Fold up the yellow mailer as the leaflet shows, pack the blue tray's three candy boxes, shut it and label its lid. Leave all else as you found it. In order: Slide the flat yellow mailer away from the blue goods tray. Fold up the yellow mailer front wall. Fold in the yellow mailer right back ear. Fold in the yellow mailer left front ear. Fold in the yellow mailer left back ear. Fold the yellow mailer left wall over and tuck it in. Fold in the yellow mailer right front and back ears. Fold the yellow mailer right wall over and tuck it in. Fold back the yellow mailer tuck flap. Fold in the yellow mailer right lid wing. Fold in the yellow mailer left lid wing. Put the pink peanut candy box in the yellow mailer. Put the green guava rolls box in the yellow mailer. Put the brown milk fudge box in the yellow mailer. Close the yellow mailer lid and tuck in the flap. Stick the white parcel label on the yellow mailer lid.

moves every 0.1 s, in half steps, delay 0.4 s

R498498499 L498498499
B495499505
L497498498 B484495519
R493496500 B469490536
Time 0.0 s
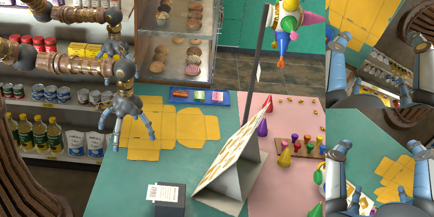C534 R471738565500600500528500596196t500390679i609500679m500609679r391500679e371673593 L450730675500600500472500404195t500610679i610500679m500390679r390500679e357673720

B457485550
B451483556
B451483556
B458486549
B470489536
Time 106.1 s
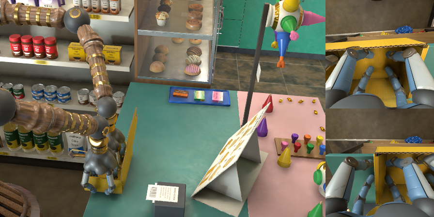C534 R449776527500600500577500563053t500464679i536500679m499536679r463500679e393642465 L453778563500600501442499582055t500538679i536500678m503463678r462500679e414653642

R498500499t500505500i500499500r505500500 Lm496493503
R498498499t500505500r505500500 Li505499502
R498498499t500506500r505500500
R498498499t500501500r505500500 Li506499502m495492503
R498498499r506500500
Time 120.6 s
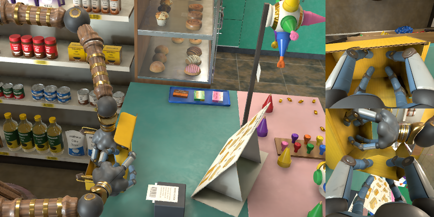C534 R470744526527518594570429493058t500461677i538500678m500538678r462500677e347724458 L453777563500600501442499581055t500538679i538499679m500463679r463500679e414652643

R398506524439484494500t500499500i502500500e456440436 L483414496496490481500i503501500m498498499e497418512
R398506529438484493500e470428440 L473404509494496487500i499502499m494505497e493412526
R427508539441486495500 L482428536481500497500i498502499m494507498e490436570
R459510548447490497500 L495458563468500508500e486478624
R475510553452492497500 L503472576461500513500e479516653
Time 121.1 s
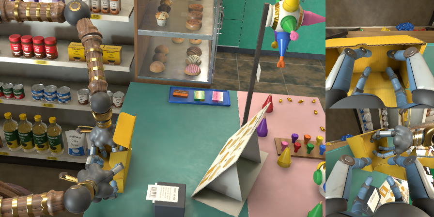C534 R454748515517550585582445516071t500454679i545500679m500545679r455500679e340712442 L453770562510600499437507578071t500542679i544498680m507451682r459500679e414645644

R486508558455494499500e572460514 L506478578458500513500e469544661
R501504560460498500500e583496542 L509482575458500513500e458570659
R507504562461500498500e588514560 L511486571458500513500e446596649
R511508564459500497500e593518573 L516486570458498513500e440610633
R513514568459500497500e605508585 L532486564461496508500e441610602
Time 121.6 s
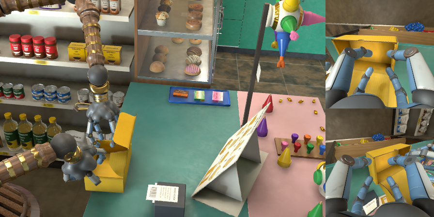C534 R439752525513585550577459549072t500455679i546500679m500546679r455500679e341692430 L450754574509596475436524573065t500542679i543500679m500457679r458500679e410631669

R515516572458500499500e615486594 L548488555466496504500e450606570
R520522565460500500500e606490600 L555488550467494503500e455606547
R533540538476500504500e568508582 L569484552464492500500e455612533
R540560512492500509500e528532559 L581482555461490501500e462616511
R537566495500500512500e512536544 L589484551461490501500e478606486
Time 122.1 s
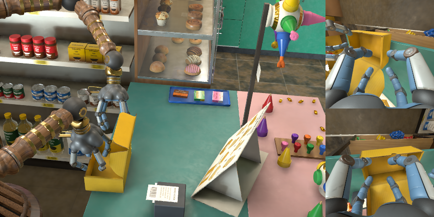C534 R442755542515598514576480561072t500455679i546500679m500546679r455500679e365693446 L456750591501582442432542559064t500542679i543500679m500458679r458500679e396652707

R526564493503500514500 L594492539467492500500e501584458
R516554494504500512500 L595504519481494500500e531550430
R505546496502500511500 L592514498e556520407
R499536497 L559510490
R497526498 L519502493
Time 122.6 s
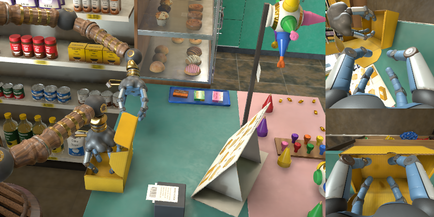C534 R451769548507600499577496563072t500455679i546500679m500546679r455500679e381696466 L478745605505558418427558537064t500542679i543500679m500458679r458500679e385680714

R495520497i500501500
hold
Rr499500501
Ri500500501
Rt500499501r498500501
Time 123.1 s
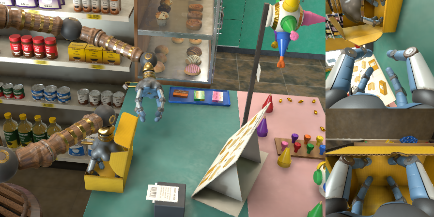C534 R453778548500600500577500564072t500455679i546500678m500546678r455500679e383699471 L494746606506553415427560532064t500542679i543500679m500458679r458500679e393686699

Rm499500501
Rt500498501 L499498497
Rm499499501
hold
L501498498
Rr497501501
R497520498i500501502m499500501
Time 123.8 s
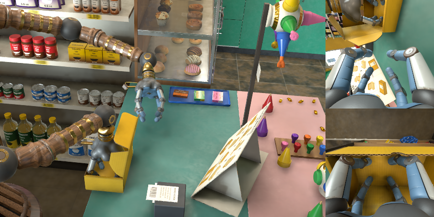C534 R453778548500600500577500564072t500455679i546500678m500546678r455500679e383699471 L494746605506553416427560532064t500542679i543500679m500458679r458500679e393686699

L495500482494500501500
L489502447486500503500
Ri500502501 L473504435479500503500e494544477
L450502456474500500500e467558507
Rr498502501 L434500469473498501500e451564523
Ri503501501m503502501 L431502470479498510500i504501501
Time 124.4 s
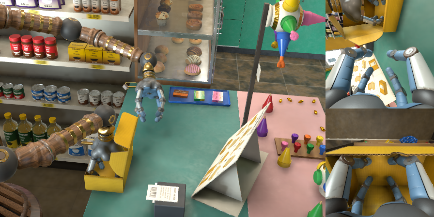C534 R453778548500600500577500564071t500454679i545499679m500545679r455499679e383699471 L494746604506552415426560531064t500542679i543500679m500458679r458500679e393687698

Ri504501502m504503502 L440502463485498512500i505501501
L453500455487500506500i505501502
Ri505501502m505503501 L470498452490500501500e492524487
L489500450497500505500i506502502
Ri506500502m505504501 L502500449498500503500
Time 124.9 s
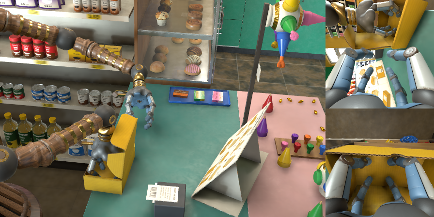C534 R453778547500600500577500563070t500454679i543500678m497544679r454500679e383699471 L481746593505532405423562517064t500542679i539499678m500458679r458500679e384701700

Rm505504501 L503500444492500495500
Ri507500502 L501498448488500485500i505500501
L503496462487498472500i504499501e492538464
Rt500498501i508500502 L507494478487498465500i502499501m500500499e489536469
Rm503504502 L508494488488500464500e489534469
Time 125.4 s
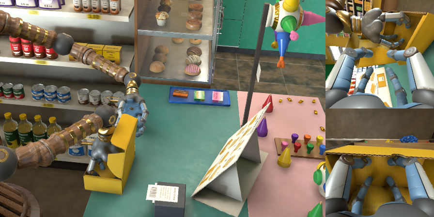C534 R453778547500600500578500563071t500455679i543501679m499544679r454500679e383699471 L475746580504525403420559512064t500542679i541501679m500458679r458500679e382707697

Ri509500502m502504502 L508492491489500462500i498499500m501501499e491532470
L507490493489500462500i496499499
Ri509499502 L506490494492500468500
Ri509499502m501504502 L502494497496500483500
Rm500504502 L501496498498500492500t500497499
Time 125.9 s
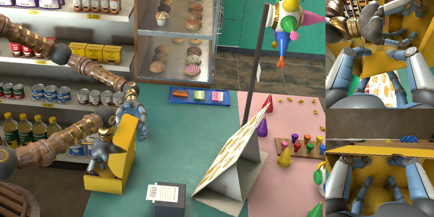C534 R453778547500600500578500563072t500455679i543501678m501545679r454500679e383699471 L477745571508512401438579504065t500543679i546501680m499458679r458500679e380717688

Lt500496499m502500501
Ri509499503 L497498505503498507500t500495499
Rm499504502 L490502515512496529500m503500501
L488506533517496544500t500494499e512456551
Rr498501502 L491508558517498547500t500495498m502501499
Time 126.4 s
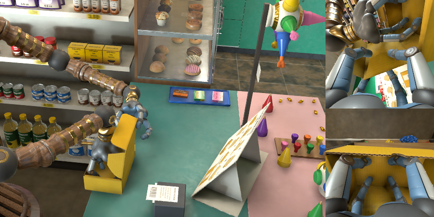C534 R453778547500600500578500563072t500455679i545501678m502545679r454500679e383699471 L478743569509504401458591500067t500545680i542500679m499458678r458500679e378722683

Rt500497501m498504502 L494508582517500544500t500494498
L492506593516500541500t500498499m501503499e509444556
Ri509498502 L491504576513500532500t500502501m499501500
Rm497505501 L495500540509502515500t500503501
hold
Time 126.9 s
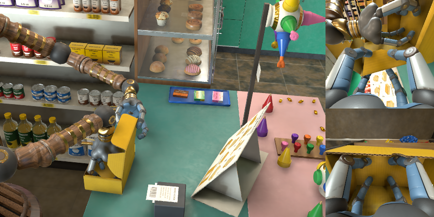C534 R453778547500600500578500563072t500455679i546501679m502546679r454500679e383699471 L476744576509516402434575507066t500542679i543500679m501456680r458500679e379714693

Rt500498501r498502501 Lm499500500
R493520500 L499500497500500500500
hold
R493518500t500501500i504499502m498500501r502501500 L497500501
R494504501t500505500i497500501m499496500r505501500 L494496524
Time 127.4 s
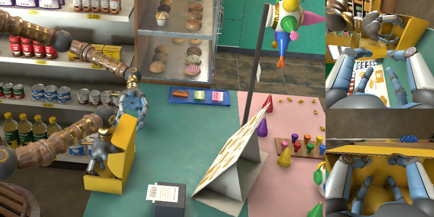C534 R453778547501600500578500563072t500454679i546500679m501546679r454500679e383699471 L475746592503527404419557513064t500541679i542500679m501458679r458500679e380705703

R493488503503500499500i496500500m500495500r506500500 L487492549
R494484501t500505500i495500500m500494500 L488492540e480510513
R497488501t500504499i493500498m501493498r507500498 L493494514500500500500e488524490
Rt500513495i481500493m500481493r519500493 Le493534474
Rt500501500i499500500m500499500r499500500 Le492538468
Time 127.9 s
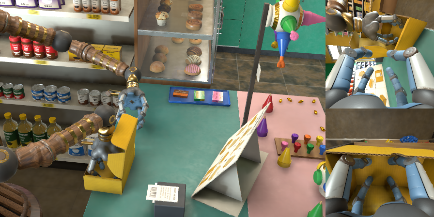C534 R453777548500600500577500563069t500457679i545500679m499545679r457500679e383699471 L474746595504527404419557513064t500542679i542500679m500458679r458500679e378706704

Rt500497501r495500502 Le492536468
L497498498e492534468
Le493534467
R503496509505502492500 L489490517505494503500t500506500i505500500m500494500r494500500
R511492527512504482500 L477478547512484510500t500512500i511500500m500489500r489500500
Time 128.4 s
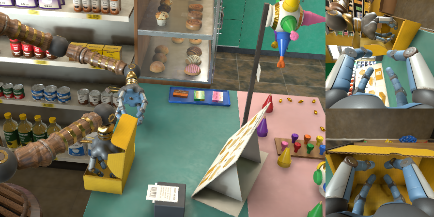C534 R453776548501600501578499563048t500465677i533500676m500533676r468500676e382699470 L473745599504527404419557513064t500542679i542500679m500458679r458500679e373713704

R514488538517506478500 L473468559517478514500t500516500i516500500m500484500r484500500
R516490541518508476500e478526493 L474468547519478515500t500516500i517500500m500483500r484500500
R520492539519508474500e474528493 L477472535519478515500
R520494539522508474500e467538495 L481476533519478515500
R521494537522508474500e468540498 L481476533517478514500
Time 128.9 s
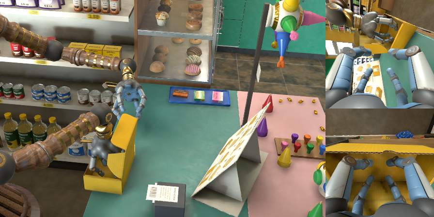C534 R455775552509599507578488561059t500461679i539500679m500539679r461500679e380701469 L471742606510534406415552509079t500550679i549500679m500451679r451500679e366719705

R518494538519506474500 L479476532517478514500e487460542
R520494535512504482500 L480474530517478514500e492454538
R525498528505502492500 L481474528517478514500e499446538
R534500529 L483476530516480515500e504442534
R545500537 L484478528516480515500
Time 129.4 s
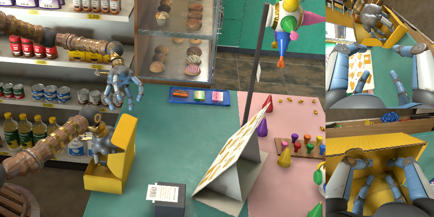C534 R462772564533591523576459550059t500460679i539500679m500539679r461500679e373709467 L465735617524552418408539497106t500563679i563500679m500437679r438500679e357709722

R554498542501498498500 L484476528519478515500
R556498546 L483478527519478515500
R556496546500498500500 L482476524519478515500
R556496546500496500500e548472562 L482476524519478515500
R556498546e545472563 L484476525519478515500
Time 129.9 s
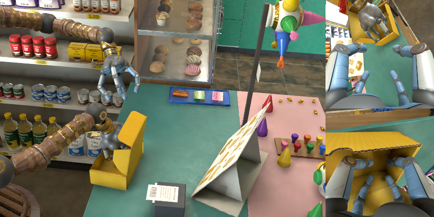C534 R472772574538588526575453548059t500460679i539500679m500539679r461500679e377711474 L461730626532568434405527483106t500563679i563500679m500437679r438500679e355694733

R556498546e540476567 L485476526519478515500
R556496546501498498500e537476572 L484476525519478515500
R557496544e534474577 L484476525519478515500
R550496540499498497500e529476573 L484476525519478515500
R539498532e522480562 L485478526519478515500
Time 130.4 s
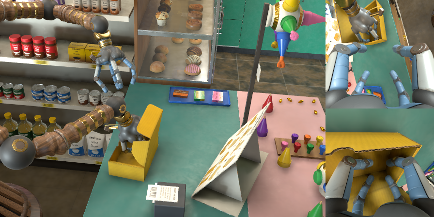C534 R489772588537589527574454549059t500460679i539500679m500539679r461500679e389704491 L457724634533583455408518466106t500563679i563500679m500437679r438500679e358677738

R513488506484498502500e526468552 L484476525519478515500
R480476475459498512500e531444551 L484474525519478515500
R461452465452500514500e531436544 L483474527519478515500
R453432474462500511500e524442525 L484476528518478516500
R441424481477500516500e517452504 L484476528518478516500
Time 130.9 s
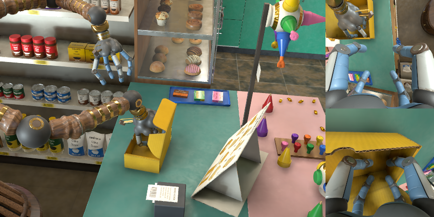C534 R502772598536589526573455552060t500460679i539500679m500539679r461500679e398698509 L453719643528593478415513449106t500563679i563500679m500437679r438500679e364661738

R427426484491500525500 L483474530519478515500
R408434483498496525500 L484474532518478512500e519452481
R386444481501490520500 L481474533517480514500e519442479
R373450479500484514500 L480474530517480514500e516442479
R371454478498480513500 L483476530516482513500e516458479
